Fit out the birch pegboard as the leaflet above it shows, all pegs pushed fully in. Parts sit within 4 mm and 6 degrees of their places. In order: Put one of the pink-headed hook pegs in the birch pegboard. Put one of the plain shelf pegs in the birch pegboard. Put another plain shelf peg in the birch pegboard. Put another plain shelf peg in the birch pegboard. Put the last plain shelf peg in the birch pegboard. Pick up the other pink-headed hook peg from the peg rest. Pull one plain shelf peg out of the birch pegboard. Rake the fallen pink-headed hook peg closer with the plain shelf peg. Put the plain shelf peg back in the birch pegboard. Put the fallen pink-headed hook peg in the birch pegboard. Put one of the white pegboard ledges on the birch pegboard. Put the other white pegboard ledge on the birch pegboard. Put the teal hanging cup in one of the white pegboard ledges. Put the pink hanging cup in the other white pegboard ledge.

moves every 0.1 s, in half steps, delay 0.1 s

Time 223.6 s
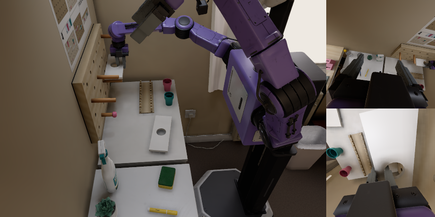C543 R438685536497600500400497494024e525629538 L483563384429571496494500600094e567584348

R494500500500500503500
hold
hold
hold
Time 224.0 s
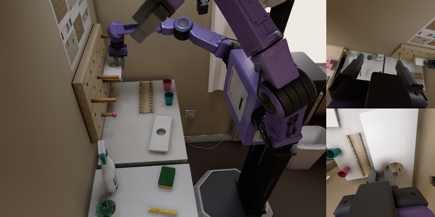C543 R437686536496600500400496494024e523629536 L483563384429571496494500600094e567584348

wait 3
R496506501
R490514501500502503500
R489520500
R492520500
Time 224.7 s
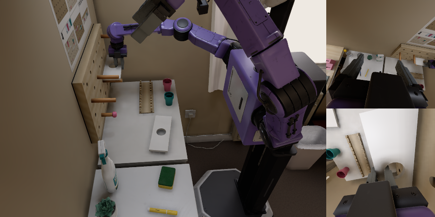C543 R436687536496600500400496494024e522630535 L483563384429571496494500600094e567584348

R494518500
R499516501
hold
R500506500
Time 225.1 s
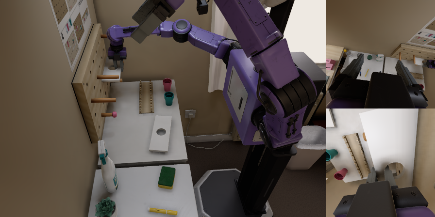C543 R435690537495600500400495494024e522632534 L483563384429571496494500600094e567584348

hold
hold
hold
R501498499500500500519
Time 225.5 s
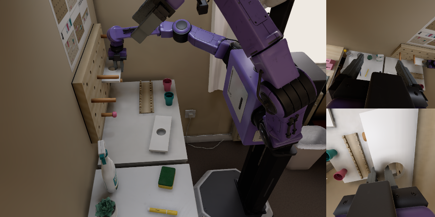C543 R435691537495600500400495495024e522632534 L483563384429571496494500600094e567584348

hold
hold
hold
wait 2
R500482500
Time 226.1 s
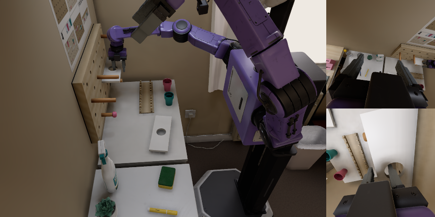C543 R435691536495600500400495495043e522632534 L483563384429571496494500600094e567584348

R503464497
R520450480500502500500
R543452458
R571470433500504497500e553458557
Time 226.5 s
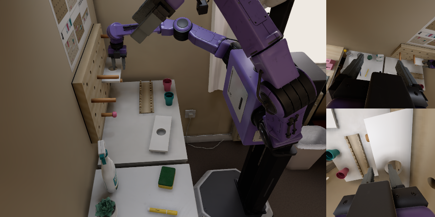C543 R436685535495600500400495495043e522630535 L483563384429571496494500600094e567584348

R590490415500506497500e557466561
R597516405500508497500e553478554
R597534402500508497500e545486543
R594550402499506496500
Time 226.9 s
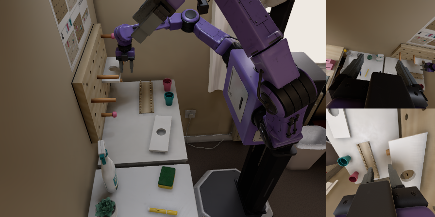C543 R450684521495600501400495498043e531623544 L483563384429571496494500600094e567584348

R592560402499506496500
R589568405499506496500
R587574406499506496500
R586580408499506496500e493508499
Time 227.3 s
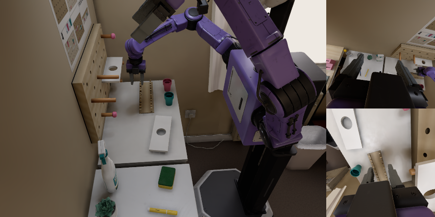C543 R465694505497600501400497502043e536622548 L483563384429571496494500600094e567584349

R582582409e486510491
R579584409499506499500e478512483
R577586410499506499500e472510474
R577586413499506499500e465512467
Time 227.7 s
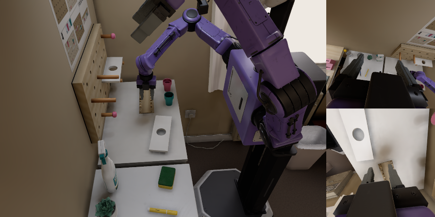C543 R479709488498600501400498506043e533624546 L483563384429571496494500600094e567584349

R577588413497506497500
R576588415
R575590416499504499500
R569584422499504499500e453526437
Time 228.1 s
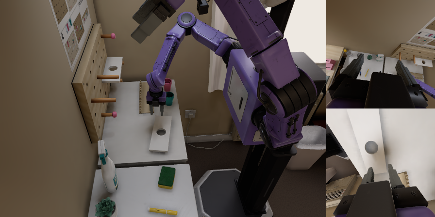C543 R490722476499600500400499509043e527625540 L483563384429571496494500600094e567584348

R562576431499504499500e458528440
R547558445499504499500e468526453
R534542461
R520524478
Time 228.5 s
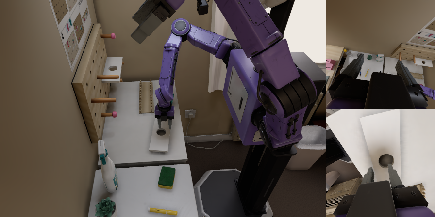C543 R500735464500600501401500511043e519630528 L483563384429571496494500600094e567584348

hold
hold
hold
hold
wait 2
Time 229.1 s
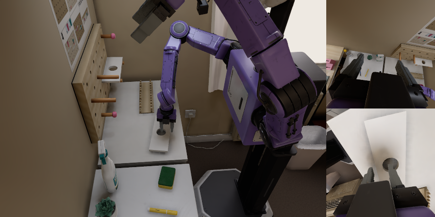C543 R502736463500600500401500511043e518631527 L483563384429571496494500600094e567584348

R503512500
R506524500
R506536500
R504542501
R501540501
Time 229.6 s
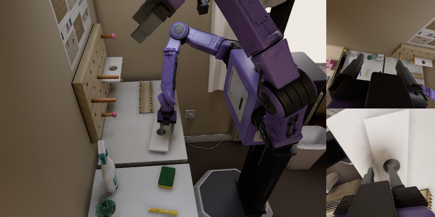C543 R502739463500600500401500511043e517632526 L483563384429571496494500600094e567584348

R501534501
R500520500
R500510500
hold
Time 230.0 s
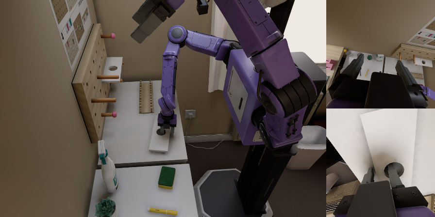C543 R502745463500600500401500511043e516635524 L483563384429571496494500600094e567584348

hold
hold
R500500500500502500460
R500500500500500500460e501506507
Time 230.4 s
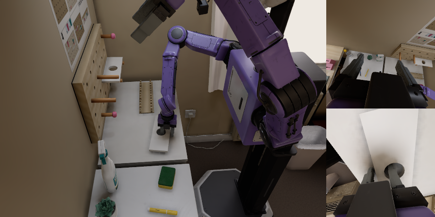C543 R502746463500600500401500511042e516635524 L483563384429571496494500600094e567584348

R500500500500500500472
hold
hold
hold
R499482499
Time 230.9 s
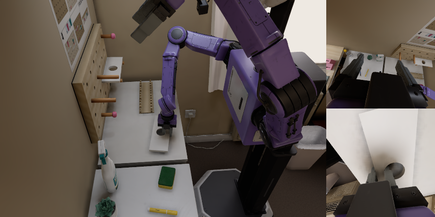C543 R502746463500600500401500511024e516636525 L483563384429571496494500600094e567584348

R497464500
R490434501499498501500
R482410504e522452526
R473388504500496503500e528444529
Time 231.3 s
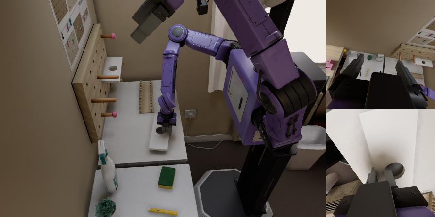C543 R501739463500600500401500511024e518631527 L483563384429571496494500600094e567584348

R469376505501494501500e532442530
R466368505501494501500e535440527
R465366507501494501500e536444526
R462364507501494501500e535448522
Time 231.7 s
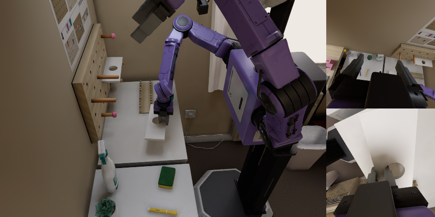C543 R496719464499600500400499508024e524621532 L483563384429571496494500600094e567584348

R460364508501492501500
R456366507500492500500
R453368507500492500500
R446370505500494500500e520464497
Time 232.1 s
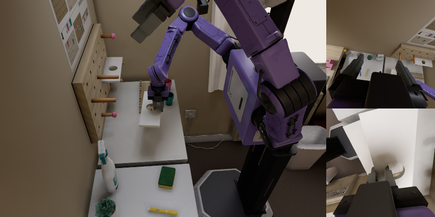C543 R491700465498600500400498505024e528615535 L483563384429571496494500600094e567584348

R439374506500494503500e514468489
R431380506500492503500e506474480
R421388508500492503500e498478469
R407400507500492503500e485486459
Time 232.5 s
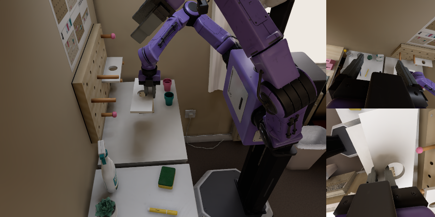C543 R479677467498600500400498500024e531609532 L483563384429571496494500600094e567584348

R392416507500494503500e472496446
R380442506500494503500e461510434
R374466506500494503500e453524423
R378488504e451534419
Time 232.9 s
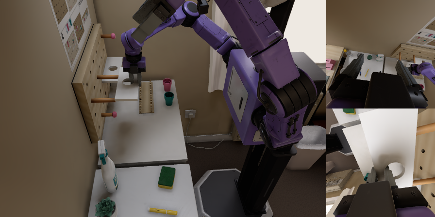C543 R464664468497600500400497497024e527608525 L483563384429570496494500600094e567584348

R388502503e454542419
R414510503501498504500
R438510502
R465508501
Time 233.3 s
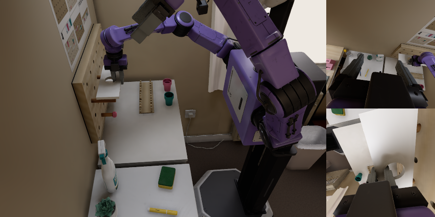C543 R444663469497600500400497494024e518616510 L483563384429571496494500600094e567584348

hold
hold
hold
hold
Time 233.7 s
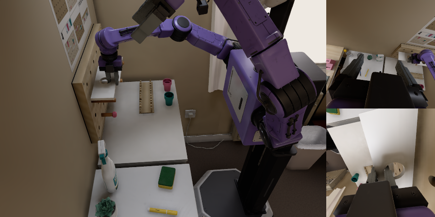C543 R441664469496600500400496494024e517617508 L483563384429571496494500600094e567584348

hold
hold
R500498500
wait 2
R494506500
R490514501500502500500
R490520501
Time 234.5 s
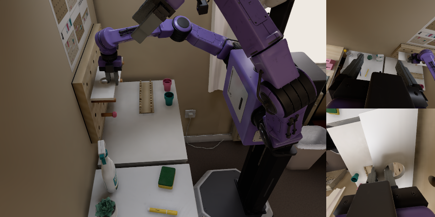C543 R440665469496600500400496494024e517617507 L483563384429571496494500600094e567584348

R493520501
R497518500
R500516500
R500512500
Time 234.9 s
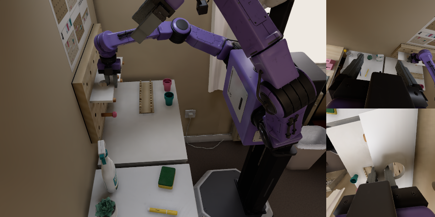C543 R439668469496600500400496495024e516619507 L483563384429571496494500600094e567584348

hold
hold
R500498500
hold
hold
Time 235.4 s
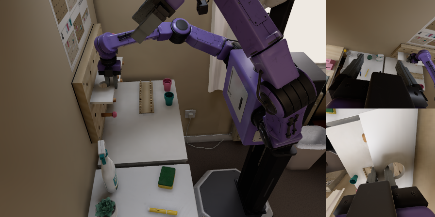C543 R439670469496600500400496495024e516620507 L483563384429571496494500600094e567584348

hold
R500500500500500500519
hold
hold
hold
